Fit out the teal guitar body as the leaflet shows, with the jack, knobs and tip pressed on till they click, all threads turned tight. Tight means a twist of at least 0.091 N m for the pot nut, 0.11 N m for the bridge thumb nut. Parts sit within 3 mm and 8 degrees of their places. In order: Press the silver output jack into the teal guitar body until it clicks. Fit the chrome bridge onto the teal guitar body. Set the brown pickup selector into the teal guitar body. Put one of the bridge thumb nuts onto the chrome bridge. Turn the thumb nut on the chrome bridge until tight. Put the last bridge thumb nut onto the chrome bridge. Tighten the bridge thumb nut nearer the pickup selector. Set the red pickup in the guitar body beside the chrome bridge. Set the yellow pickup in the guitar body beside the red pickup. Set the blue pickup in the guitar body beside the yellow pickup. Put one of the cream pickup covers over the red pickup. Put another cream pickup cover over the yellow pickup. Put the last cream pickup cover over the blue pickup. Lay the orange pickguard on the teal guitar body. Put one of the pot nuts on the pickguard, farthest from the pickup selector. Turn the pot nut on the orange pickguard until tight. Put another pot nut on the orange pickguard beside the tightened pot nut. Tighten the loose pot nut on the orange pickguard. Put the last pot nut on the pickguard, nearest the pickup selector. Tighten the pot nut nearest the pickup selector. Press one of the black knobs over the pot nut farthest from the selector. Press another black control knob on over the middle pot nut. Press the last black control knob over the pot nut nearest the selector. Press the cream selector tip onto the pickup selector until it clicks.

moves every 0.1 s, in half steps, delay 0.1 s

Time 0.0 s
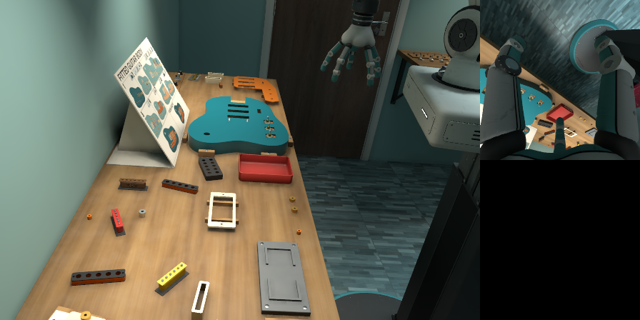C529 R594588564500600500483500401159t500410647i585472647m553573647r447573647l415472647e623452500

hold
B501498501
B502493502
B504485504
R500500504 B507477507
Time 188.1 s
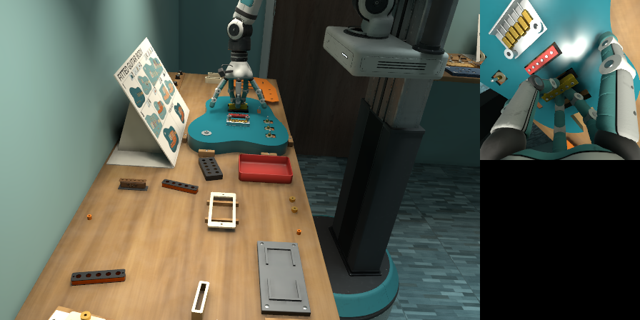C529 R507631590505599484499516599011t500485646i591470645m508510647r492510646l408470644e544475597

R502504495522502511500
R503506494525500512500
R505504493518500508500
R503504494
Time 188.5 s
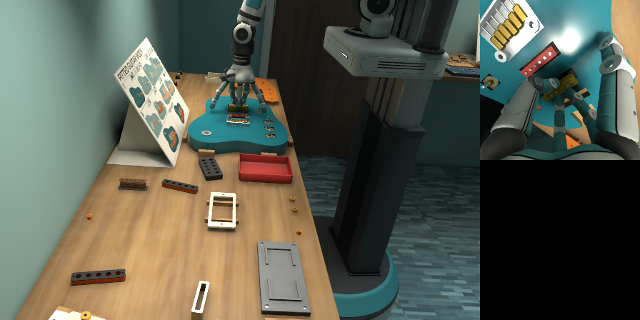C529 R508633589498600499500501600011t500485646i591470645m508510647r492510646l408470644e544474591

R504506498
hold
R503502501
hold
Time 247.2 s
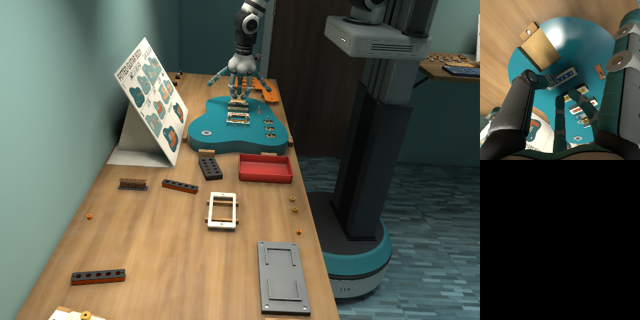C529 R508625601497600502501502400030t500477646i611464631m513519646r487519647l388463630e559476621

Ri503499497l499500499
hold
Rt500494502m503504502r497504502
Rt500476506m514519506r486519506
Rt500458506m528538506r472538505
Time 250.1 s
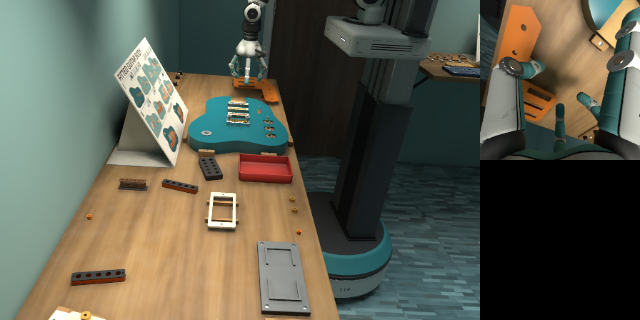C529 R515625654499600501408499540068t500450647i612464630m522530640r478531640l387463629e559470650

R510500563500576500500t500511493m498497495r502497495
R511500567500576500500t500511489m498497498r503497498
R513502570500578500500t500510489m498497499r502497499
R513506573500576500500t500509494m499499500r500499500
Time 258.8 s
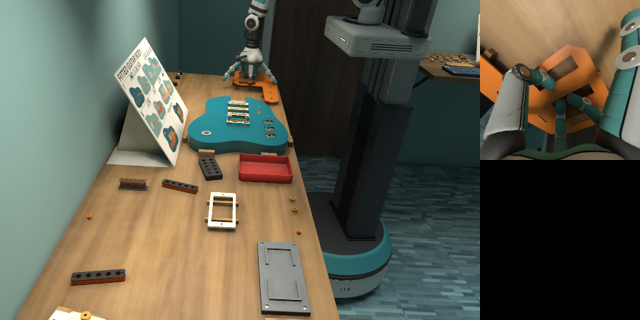C529 R519637684500600500498500600027t500476635i611464630m511517631r490517631l388464630e555479670

R498432446
R495444421
R493466404499500498500
R493484395
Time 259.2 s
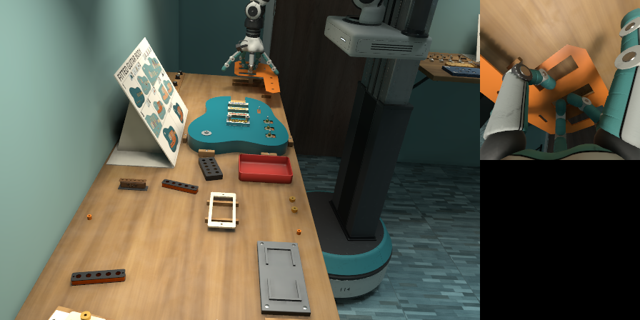C529 R518626674500600500498500600027t500476635i611464630m511517631r490517631l388464630e560471662

R493494395497500499500
R493498395
R493498395495500498500
R492498393
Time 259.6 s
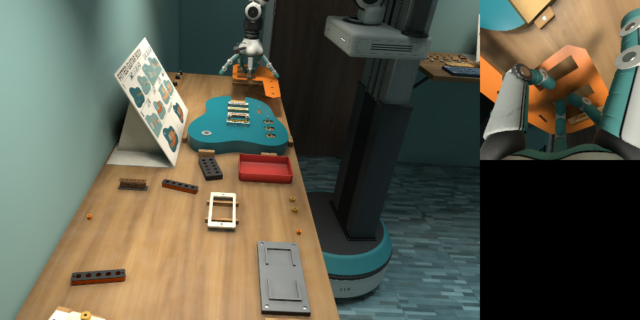C529 R516624648501600500498500600027t500476635i611464630m511517631r490517631l388464630e560470646

R493498395
R494500394497500499500
R493500395
R493498395496498497500
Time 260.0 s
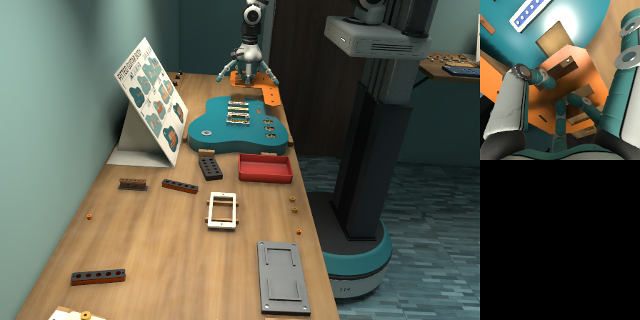C529 R515624625502600498498502600027t500476635i611464630m511517631r490517631l388464630e560471634

R493498395
R493498396496500500500
R492500397
R493502399497500499500
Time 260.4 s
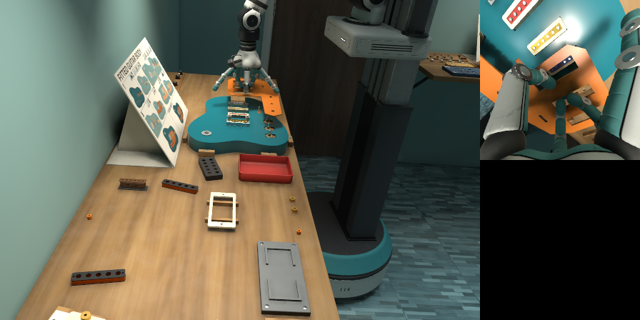C529 R513624605503600497498503600027t500476635i611464630m511517631r490517631l388464630e560473625

R494506405
R495512428497500499500
R497514454
R500510479
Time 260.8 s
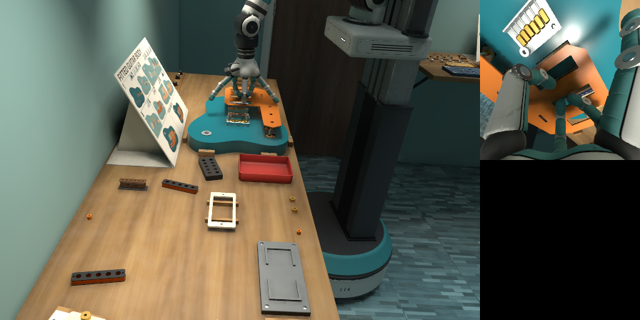C529 R511626585503600497498503600027t500476635i611464630m511517631r490517631l388464630e559478614

hold
hold
hold
hold
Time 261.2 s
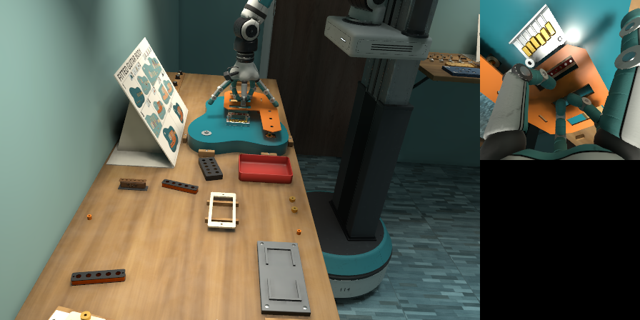C529 R511628582503600496498504600027t500476635i611464630m511517631r490517631l388464630e559480613

hold
R500496504
hold
hold
hold
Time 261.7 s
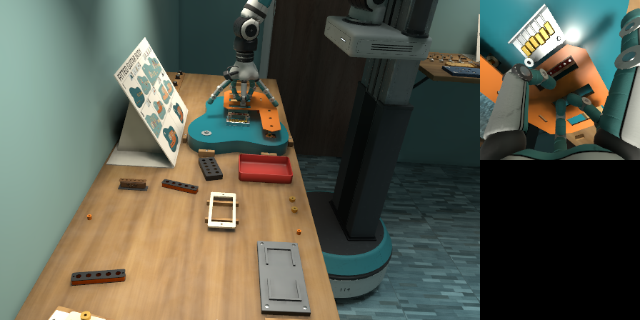C529 R511628583503600496498504600027t500476635i611464630m511517631r490517631l388464630e559480613

R502502504496500505500
R501506506490500510500
R500506509487500514500
R499506507490500515500
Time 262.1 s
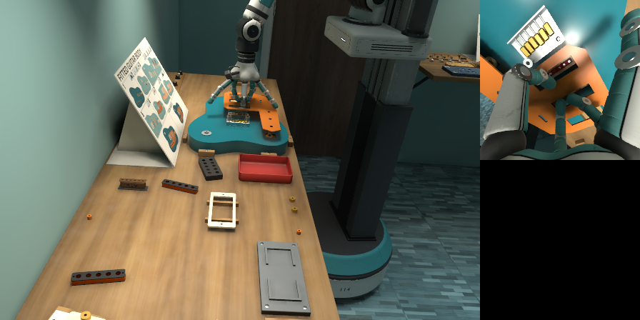C529 R511629583498600491498509600027t500476635i611464630m511517631r490517631l388464630e559479614

R500510504494500510500
R501512502
R501512502
R502510504
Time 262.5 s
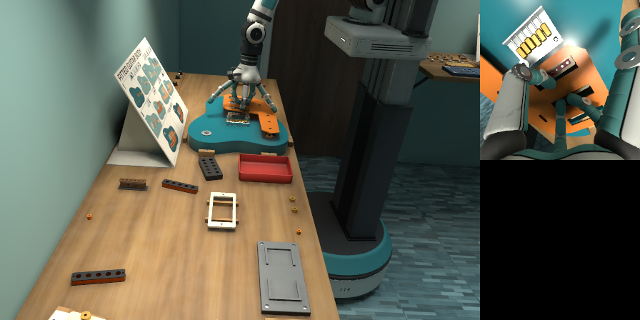C529 R510631583493599488497512599027t500476635i611464630m511517631r490517631l388464630e558479614

R502506504
R502502504
R501500502
R501500502
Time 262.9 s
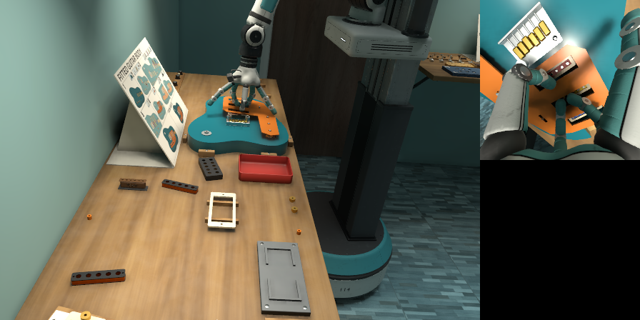C529 R510633584493599488497512599027t500476635i611464630m511517631r490517631l388464630e557481614

R500498500
R502498499
hold
R504500503
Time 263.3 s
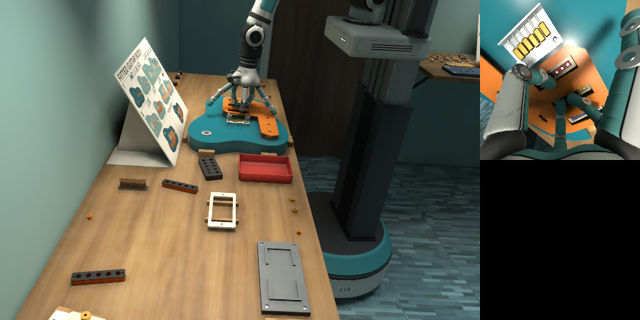C529 R510633583493599488497512599027t500476635i611464630m511517631r490517631l388464630e557481614

R505500504
hold
R503498505
hold
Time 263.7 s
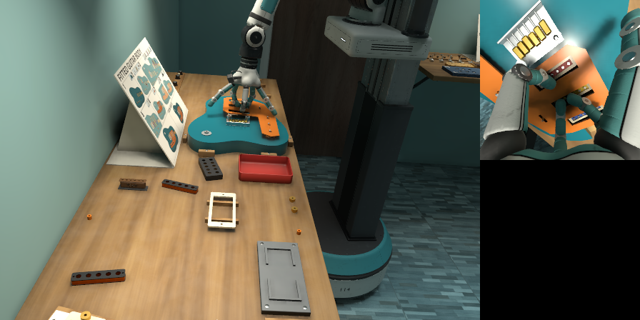C529 R511634584493599488497512599027t500476635i611464630m511517631r490517631l388464630e557481614

hold
R500498500
R502500499
R502500499
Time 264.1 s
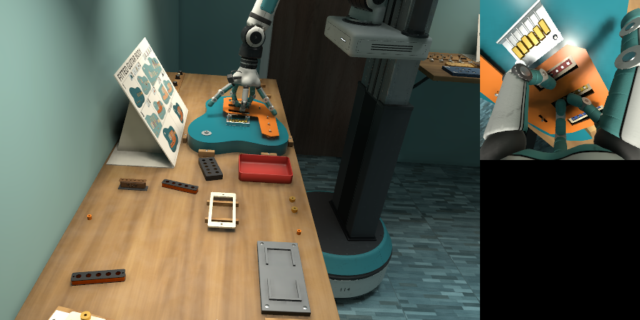C529 R511634583493599488497512599027t500476635i611464630m511517631r490517631l388464630e557481613

R502498499501500502500
R501498502
R503498505
hold
